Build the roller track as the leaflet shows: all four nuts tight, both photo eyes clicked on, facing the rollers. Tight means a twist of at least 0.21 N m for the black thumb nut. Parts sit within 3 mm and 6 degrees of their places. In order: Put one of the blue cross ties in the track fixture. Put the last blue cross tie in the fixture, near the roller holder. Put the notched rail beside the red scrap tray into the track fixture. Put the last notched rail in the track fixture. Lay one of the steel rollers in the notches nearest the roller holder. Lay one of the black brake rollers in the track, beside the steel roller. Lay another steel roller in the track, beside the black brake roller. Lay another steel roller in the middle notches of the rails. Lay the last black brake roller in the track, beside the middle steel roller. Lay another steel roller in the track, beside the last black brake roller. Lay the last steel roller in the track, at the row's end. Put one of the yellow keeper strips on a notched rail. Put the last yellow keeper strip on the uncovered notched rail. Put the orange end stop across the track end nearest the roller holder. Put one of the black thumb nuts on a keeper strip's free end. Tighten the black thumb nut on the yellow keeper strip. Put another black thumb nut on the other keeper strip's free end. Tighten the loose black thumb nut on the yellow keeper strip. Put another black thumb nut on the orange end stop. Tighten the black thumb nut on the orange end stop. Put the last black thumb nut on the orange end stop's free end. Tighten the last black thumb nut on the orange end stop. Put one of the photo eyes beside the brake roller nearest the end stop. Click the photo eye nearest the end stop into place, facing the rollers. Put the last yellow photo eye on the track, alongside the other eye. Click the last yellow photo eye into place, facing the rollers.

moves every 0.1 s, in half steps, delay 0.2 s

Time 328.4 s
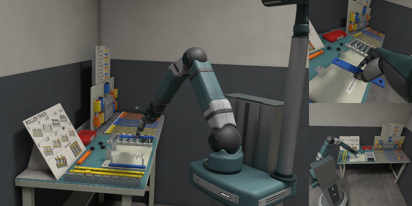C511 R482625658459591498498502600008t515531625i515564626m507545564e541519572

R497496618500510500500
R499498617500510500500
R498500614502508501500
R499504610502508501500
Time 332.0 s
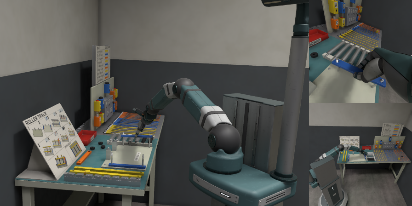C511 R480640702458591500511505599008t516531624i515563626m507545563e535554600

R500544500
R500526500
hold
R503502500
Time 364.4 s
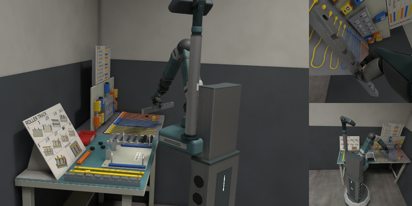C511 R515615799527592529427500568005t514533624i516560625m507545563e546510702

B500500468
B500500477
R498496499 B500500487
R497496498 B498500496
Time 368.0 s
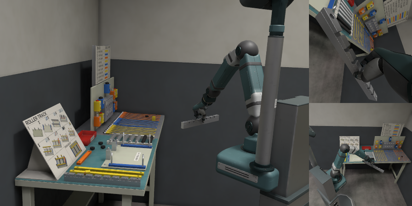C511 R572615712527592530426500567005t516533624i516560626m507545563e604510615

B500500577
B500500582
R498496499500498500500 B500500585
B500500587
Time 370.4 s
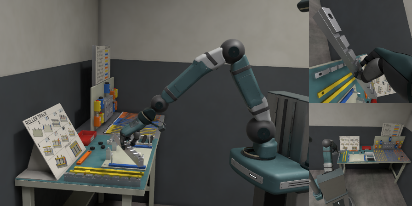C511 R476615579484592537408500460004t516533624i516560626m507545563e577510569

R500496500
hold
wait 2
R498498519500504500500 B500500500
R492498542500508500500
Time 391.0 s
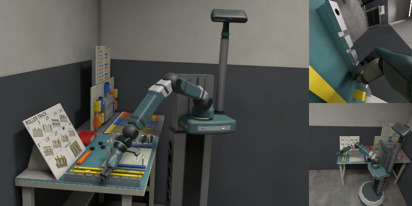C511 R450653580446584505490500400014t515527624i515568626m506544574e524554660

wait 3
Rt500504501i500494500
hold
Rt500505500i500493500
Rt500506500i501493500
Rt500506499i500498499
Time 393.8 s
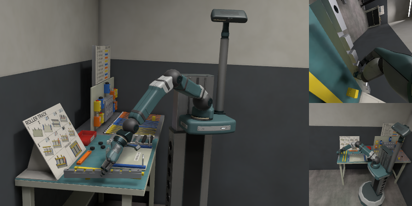C511 R450643580446584505490500400005t516532624i519560626m506544563e526550662

R502420501
R500444500
R499472502
R499486502
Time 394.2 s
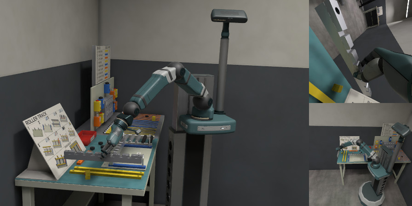C511 R450625580446584505491500400005t517532624i516559626m506545562e529540666

hold
hold
hold
hold
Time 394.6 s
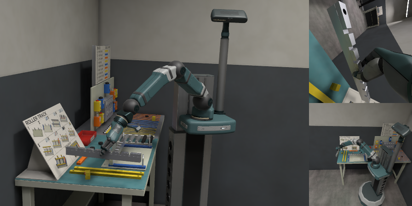C511 R450623580446584505490500400005t518533624i516559626m507545562e530539667

Rt499518494
hold
hold
R500496503 B502500502
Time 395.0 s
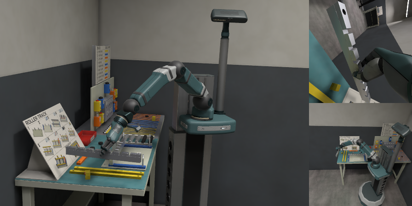C511 R450623580446584505490500400005t518533624i516559626m507545562e530539667

B510500508
B522500518
B534501528
R505498494t498519494 B544501537
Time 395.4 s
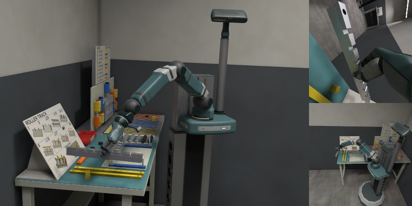C511 R452623577446584504492499400005t518532624i516559626m507545562e531539665

B553502544
B561503550
R504498498 B567503556
B569504556
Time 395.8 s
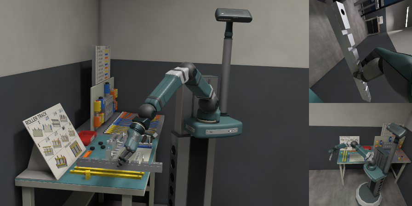C511 R476623547446584498502499400005t517532625i516559626m507545562e542539646

B570504557
R502494501 B570504557
B567503553
B562503550
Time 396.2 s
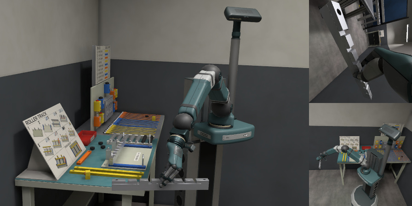C511 R517623506447584490519500402005t516532625i516559626m507545562e566539616

B555503544
B546502537
B536501528
R496494505 B524501519
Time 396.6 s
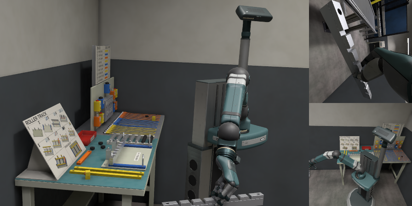C511 R557623477449584482532500405005t516532625i516559626m507545562e591539592

B512501510
R496494505 B505501500
R498496503 B505500490
B510500481
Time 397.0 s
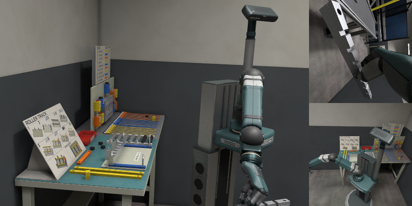C511 R571623469450584480537500407005t516532625i516559626m507545562e603539583

B515500471
B520500461
R499496502 B525499452
R496496502 B530499443
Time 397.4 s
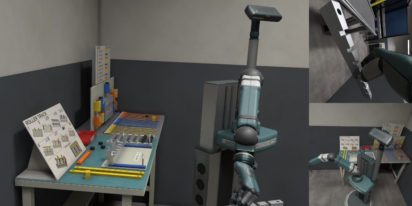C511 R563623468449584483531500405005t516532625i516559626m507545562e602539580

B534498436
Rt499519493 B537498430
B540497424
B542497419
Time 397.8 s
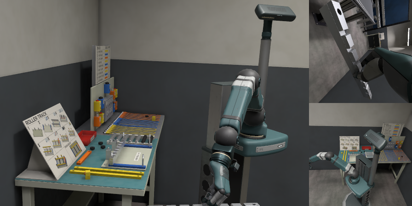C511 R539623469446584492515500401005t516532625i516559626m507545562e597539573

R499496502 B544497415
B546496413
B547496411
B548496411
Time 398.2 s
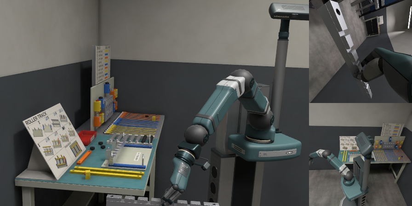C511 R508623475446584504493500400005t516532625i516559626m507545562e587539565

B548496413
B547496413
B545496416
B543496421
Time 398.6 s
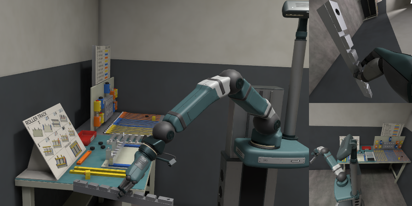C511 R476623490449584517468500405005t516532625i516559626m507545562e575539557

R502496501 B540497427
B537497433
B534497438
R502496501 B530498446
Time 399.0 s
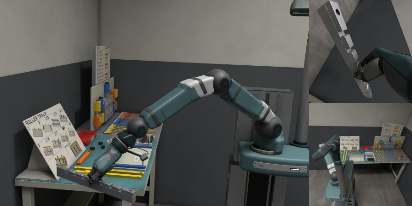C511 R451623510454584528448500415005t516532625i516559626m507545562e562539554

B525498456
B521498464
R502494501 B516499471
R501496498 B511499481
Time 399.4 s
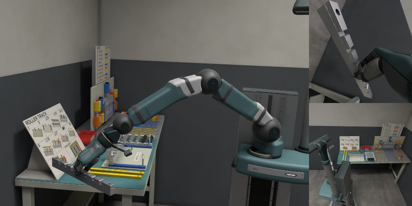C511 R437623527458584535436500423005t516532625i516559626m507545562e553539553

B505499490
R503494500
R503496500
hold
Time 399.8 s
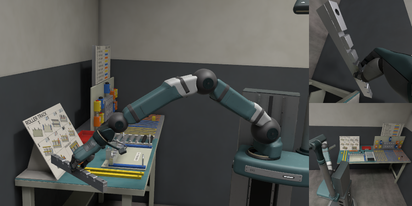C511 R433623531460584536432500426005t515532625i516559626m507545562e549539552

hold
hold
R510496516500502500500 B500500500
R520494536500504500500
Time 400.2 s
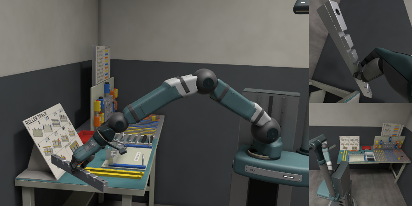C511 R433623532460584536432500426005t515532625i516559626m507545562e549539552

R534494566500508500500
R542494588501512498500
R550494601501514498500
R550492604501514498500
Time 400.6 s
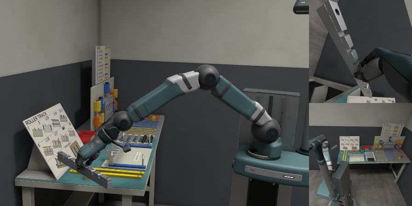C511 R438623541462584538429500429005t515532624i516559626m507545562e552535555

R552492605503516500500
R550492607503516500500
R550494607501516498500
R550494607502518497500
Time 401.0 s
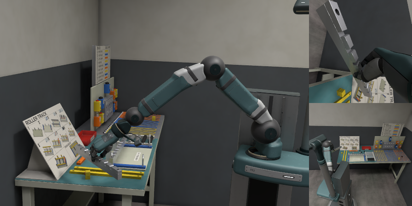C511 R448622561466584543422501437005t515532624i516559626m507545562e558527563

R550494607501518498500
R550492607501518498500
R550494607501518498500
R549492608502518497500
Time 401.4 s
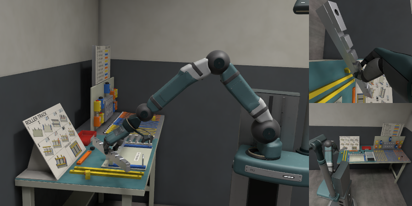C511 R458622582472584547415502447005t515532624i516559626m507545562e564521570

R549494608502520497500
R551492610501520498500
R552494608503520500500
R552492608503520500500
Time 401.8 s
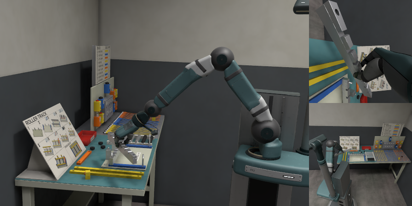C511 R468621603480584551409503458005t515532624i516559626m507545562e569518576

R552494608501520498500
R549492608501522498500
R550492607501522498500
R550492607501520498500
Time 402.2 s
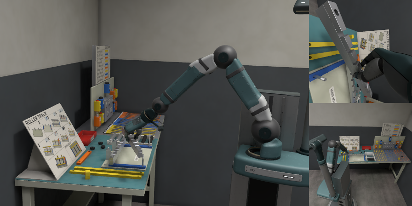C511 R478620625487583554404504472005t515532624i516559626m507545562e574516583

R552494608502520497500
R552494608501520498500
R548498603501520498500
R543504591501518498500
